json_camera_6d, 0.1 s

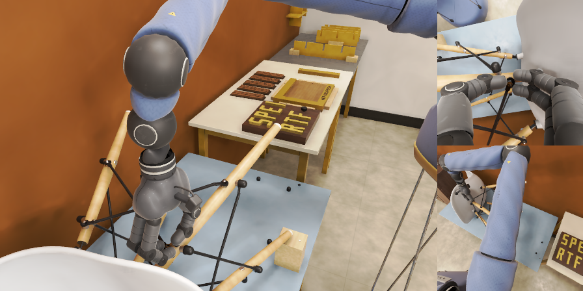R -92 198 665, 4 87 48, -65 39 -65, 9, tips 0 -17 159, 15 14 159, -15 15 160. Base. Camera 889, 0 -86 -51
{"arm": {"position": [-0.092, 0.198, 0.665], "rotation": [0.762, 0.283, -0.582, -0.646, 0.394, -0.654], "gripper": 0.009, "thumb": [0.000, -0.017, 0.159], "index": [0.015, 0.014, 0.159], "middle": [-0.015, 0.015, 0.160]}, "base": [0.000, 0.000, 0.000]}

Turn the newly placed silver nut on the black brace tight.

{"arm": {"position": [-0.091, 0.196, 0.667], "rotation": [0.966, 0.080, -0.248, -0.254, 0.498, -0.829], "gripper": 0.009, "thumb": [0.000, -0.017, 0.159], "index": [0.015, 0.015, 0.160], "middle": [-0.015, 0.015, 0.160]}, "base": [0.000, 0.000, 0.000]}
